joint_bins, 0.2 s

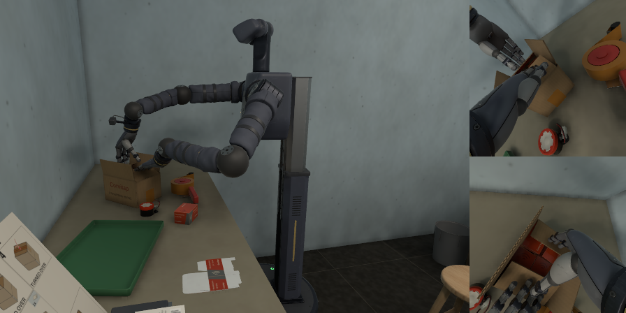R joints 88 1 -100 59 76 -82 96, 610 36 967, -28 19 -94, 77 -53 -34, 96, tips 15 -12 123, 21 106 124, 4 111 124, -12 106 121, -28 105 102. L joints 36 52 -56 112 63 -43 -6, 486 126 903, 11 -15 -98, -57 80 -19, 30, tips 56 -104 74, 27 -144 97, 6 -154 102, -17 -145 97, -40 -124 84. Torso joints 751. Base. Camera 281 1345 1320, -9 -97 -25, -100 9 1

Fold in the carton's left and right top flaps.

126 128 129 128 128 129 128 255 128 128 128 128 127 128 129 126 129 128 128 128 128 128 128 127 125 127 124 127 130 126 79 128 128 128 128 128 128 128 128 128 128 128 128 128 128 128 128 128 128 128
